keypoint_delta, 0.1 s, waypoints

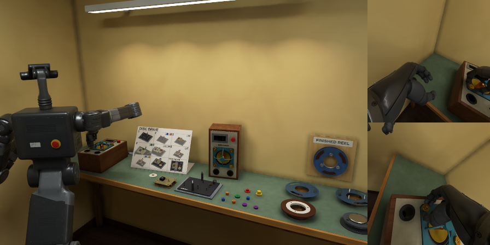R -679 680 1922, 0 100 1, -60 -1 80, 22, tips 15 28 124, 24 65 125, 7 66 125, -10 40 65, -21 39 59. L -886 614 1845, 64 71 30, 42 0 -91, 29, tips 15 -25 124, 24 -68 125, 6 -69 126, -10 -40 66, -21 -39 60. Base. Camera 836, -1 26 96, 100 2 0

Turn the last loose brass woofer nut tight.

R498502500496500505504500495t500503500i500495500m500496500r500500501l500500501 L499500500502500496498500504t500501500m500500500r500500499l500500500 B500500500
